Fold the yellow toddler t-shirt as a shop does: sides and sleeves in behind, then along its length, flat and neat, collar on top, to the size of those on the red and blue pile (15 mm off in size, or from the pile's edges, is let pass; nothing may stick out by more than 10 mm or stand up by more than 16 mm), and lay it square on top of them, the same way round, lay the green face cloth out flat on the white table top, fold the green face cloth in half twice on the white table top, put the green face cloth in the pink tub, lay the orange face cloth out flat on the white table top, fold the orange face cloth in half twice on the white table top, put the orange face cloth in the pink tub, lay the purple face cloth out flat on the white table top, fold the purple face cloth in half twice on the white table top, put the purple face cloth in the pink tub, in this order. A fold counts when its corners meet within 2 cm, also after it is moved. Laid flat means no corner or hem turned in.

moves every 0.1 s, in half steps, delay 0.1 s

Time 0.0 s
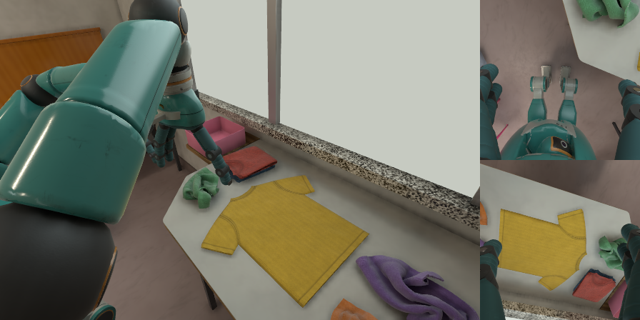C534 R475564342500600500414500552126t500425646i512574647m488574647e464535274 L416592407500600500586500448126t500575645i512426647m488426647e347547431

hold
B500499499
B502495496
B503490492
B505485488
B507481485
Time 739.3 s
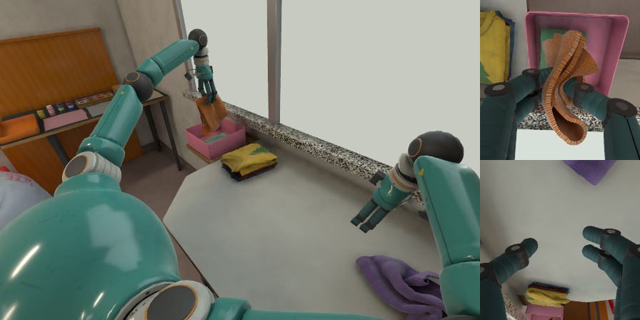C534 R570617355485595528430510429049t500467645i512532646m488533646e552577269 L458588500500600500438500579005t500511644i512490646m488487645e414554445

L498466489500506500500
L498470491500506500500
L497476493500506502500
L501486496
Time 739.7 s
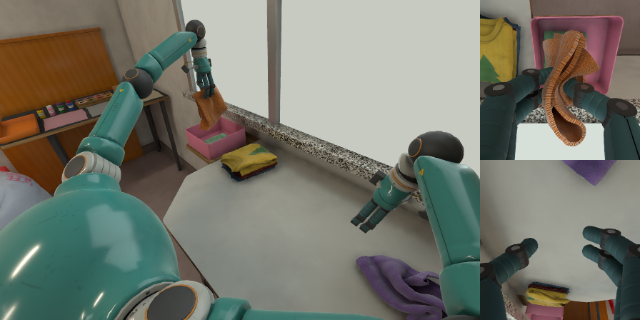C534 R570617355485595528431510429049t500467645i512532646m488533646e552577269 L458581498501600500442500581005t500511644i512489646m488488645e415551444

L500496498500500500500
hold
hold
hold
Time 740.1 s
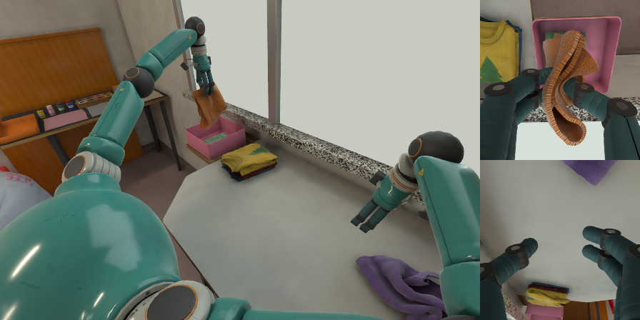C534 R570617355485595528431510429049t500467645i512532646m488533646e553577269 L458579498500600500443500582005t500511644i512489646m488488645e416550443

hold
hold
hold
hold
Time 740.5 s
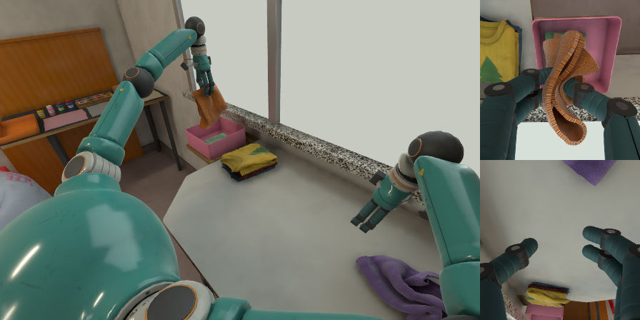C534 R570617355485595528431510429049t500467645i512532646m488533646e552577269 L458579498500600500443500582005t500511644i512489646m488488645e416550443

hold
hold
hold
hold
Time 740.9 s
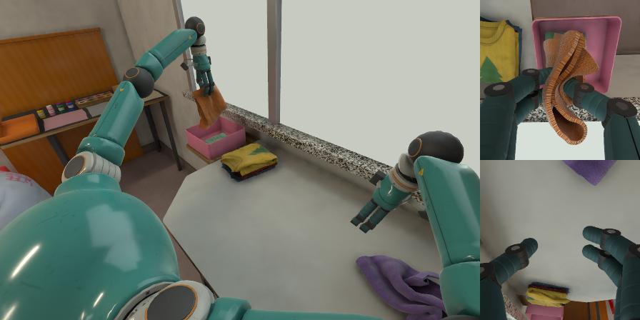C534 R570617355485595528430510429049t500467645i512532646m488533646e552577269 L458579498500600500443500582005t500511644i512489646m488488645e416550443

hold
hold
hold
L505498493500506500500
L511498486500512500500
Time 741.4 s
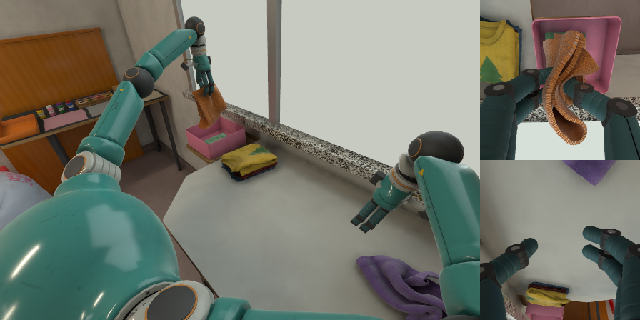C534 R570617355485595528430510429049t500467645i512532646m488533646e552577269 L458579498500600500443500582005t500511644i512489646m488488645e416550443

L514500480500514500500e488490498
L514500478500516500500i500508497
L514500478500518500500m500507498
L515500476500518500500t500491496
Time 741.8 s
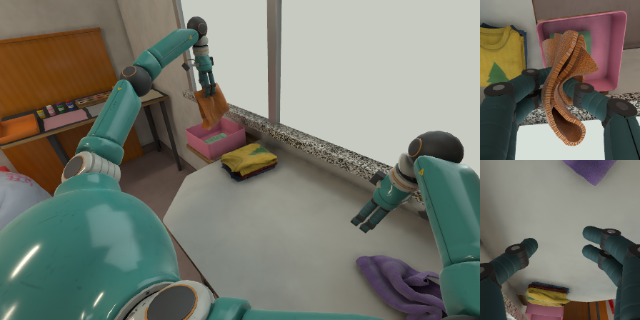C534 R570617355485595528431510429049t500467645i512532646m488533646e552577269 L460579494500600500451500587005t500511644i512489646m488488645e414549443

L517500477500518500500
L517500475500520498500
L518500473500522500500t500490496
L518500471500522500500
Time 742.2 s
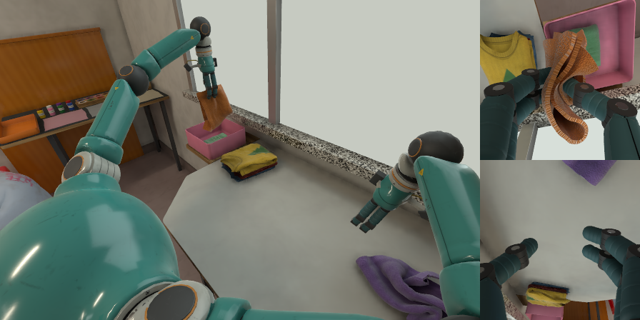C534 R570617355484595528430510429049t500467645i512532646m488533646e552577269 L464579489500600500464500593005t500511644i512489646m488489645e412548443

L520500469500522500500
L520502469498522500500m500507497
L521502467498524500500
L521502465500526500500
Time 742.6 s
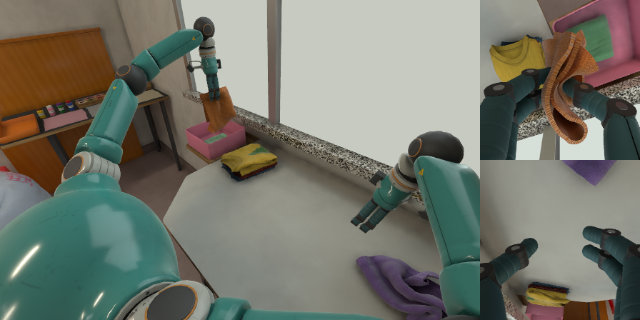C534 R570617355485595528430510429049t500467645i512532646m488533646e552577269 L469579482500600500480500598005t500511644i512489646m488488646e412548443

L521500465500526500500
L521500465500526500500
L523502464500526500500
L524502462500526500500
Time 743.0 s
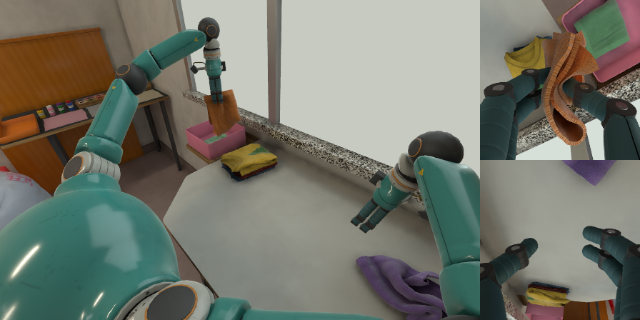C534 R570617355485595528431510429049t500467645i512532646m488533646e552577269 L473580475500600500500500600004t500510644i512489646m488489645e412547442

L522502460500528500500
L522502460498528500500
L524504462498528500500
L524504460500530500500
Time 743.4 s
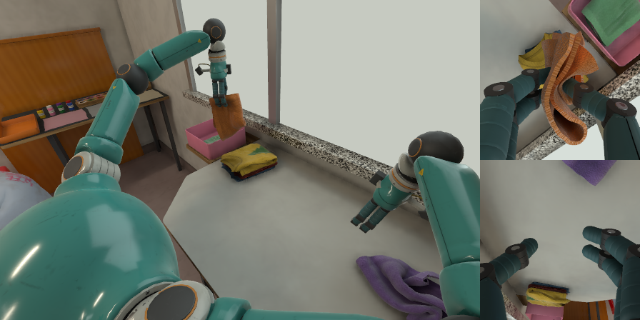C534 R570617355485595528431510429049t500467645i512532646m488533646e552577269 L479580466500600500520500598004t500510644i512489646m488489645e413547442

L525502458500530500500e510490492
L525502456500530500500
L525502456500530498500
L525504456500530500500
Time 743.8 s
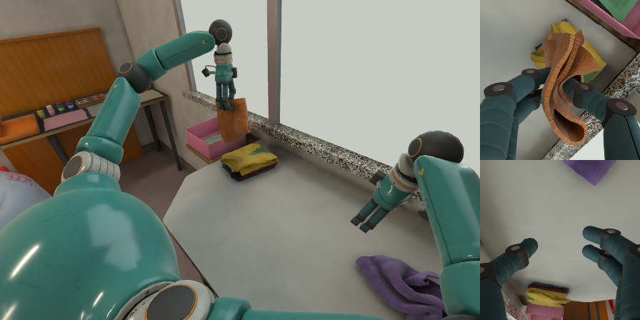C534 R570617355485595528430510429049t500467645i512532646m488533646e552577269 L484581457500600500542500591004t500510644i512489646m488489645e416545441

L523502456500530500500
L523502454498532500500
L523504454498532500500
L523504454500530500500
